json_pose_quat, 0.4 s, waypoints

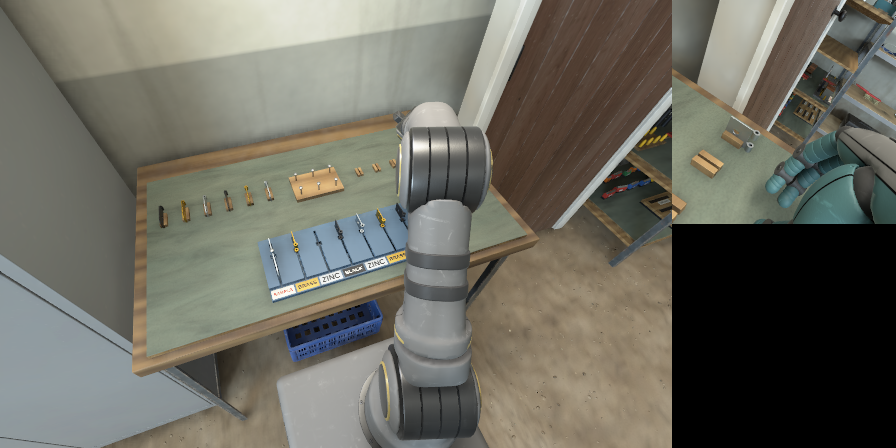R 530 -299 64, 29 -5 -95, -1 -100 5, 19, tips 13 23 104, 20 56 105, 5 55 105. Base. Camera 11 134 623, 58 -20 -79, -32 -95 0
{"arm": {"position": [0.530, -0.299, 0.064], "rotation": [0.024, 0.989, -0.001, 0.149], "gripper": 0.019, "thumb": [0.013, 0.023, 0.104], "index": [0.020, 0.056, 0.105], "middle": [0.005, 0.055, 0.105]}, "base": [0.000, 0.000, 0.000]}

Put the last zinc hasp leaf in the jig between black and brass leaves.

{"arm": {"position": [0.596, -0.385, 0.055], "rotation": [0.034, 0.985, 0.009, 0.172]}}
